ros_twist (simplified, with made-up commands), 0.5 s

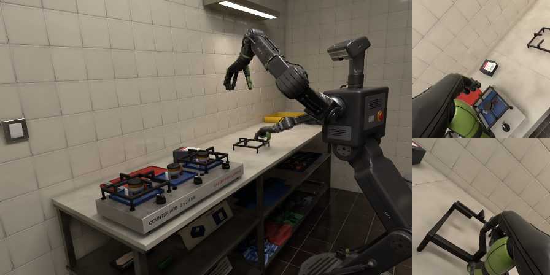R 622 -22 919, 43 12 -89, 87 23 45, 37, tips 15 11 125, 15 83 125, 6 44 70, -10 40 62, -21 39 55. L 326 429 1301, 0 0 -100, -100 0 0, 96, tips 15 12 123, 21 -106 124, 4 -106 125, -13 -107 122, -28 -104 102. Base. Camera -575 1303 1350, 79 -58 -21, -60 -80 -6

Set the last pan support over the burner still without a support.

right_twist: {linear: {x: 0.001, y: 0.000, z: 0.029}, angular: {x: 0.00, y: 0.00, z: 0.00}}
right_gripper: {position: 0.022}
right_thumb: {thumb_x: 0.000, thumb_y: 0.000, thumb_z: 0.000}
right_index: {index_x: 0.000, index_y: 0.000, index_z: 0.000}
right_middle: {middle_x: 0.000, middle_y: 0.000, middle_z: -0.009}
right_ring: {ring_x: 0.000, ring_y: 0.002, ring_z: -0.008}
right_little: {little_x: -0.002, little_y: 0.003, little_z: -0.008}
left_twist: {linear: {x: 0.001, y: 0.000, z: 0.000}, angular: {x: 0.00, y: 0.00, z: 0.00}}
left_gripper: {position: 0.096}
left_thumb: {thumb_x: 0.000, thumb_y: 0.000, thumb_z: 0.000}
left_index: {index_x: 0.000, index_y: 0.000, index_z: 0.000}
left_middle: {middle_x: 0.000, middle_y: 0.000, middle_z: 0.000}
left_ring: {ring_x: 0.000, ring_y: 0.000, ring_z: 0.000}
left_little: {little_x: 0.000, little_y: 0.000, little_z: 0.000}
cmd_vel: {linear: {x: 0.000, y: 0.000}, angular: {z: 0.000}}
